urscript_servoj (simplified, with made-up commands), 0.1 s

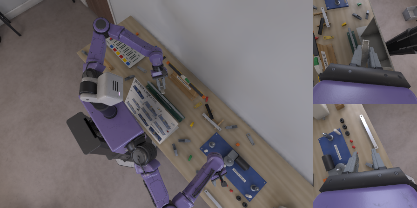R joints 122 111 52 120 -4 127 63, 320 -604 978, -10 -59 -80, -99 16 1, 40. L joints 112 50 67 119 117 63 -76, 383 38 1065, -23 -60 -77, -94 34 1, 22. Torso joints 805. Base. Camera 107 -314 2102, 17 26 -95, 81 -58 -1
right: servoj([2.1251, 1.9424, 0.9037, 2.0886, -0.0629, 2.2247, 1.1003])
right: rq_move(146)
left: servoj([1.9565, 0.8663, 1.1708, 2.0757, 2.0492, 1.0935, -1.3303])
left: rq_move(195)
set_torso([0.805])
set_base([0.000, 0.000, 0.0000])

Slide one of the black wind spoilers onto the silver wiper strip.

right: servoj([2.1707, 1.9390, 0.8356, 2.1360, 0.0062, 2.0770, 1.0726])
left: servoj([1.8697, 0.8713, 1.0770, 2.0926, 1.9532, 0.8385, -1.1226])
left: rq_move(255)
set_base([0.000, 0.000, -0.0001])
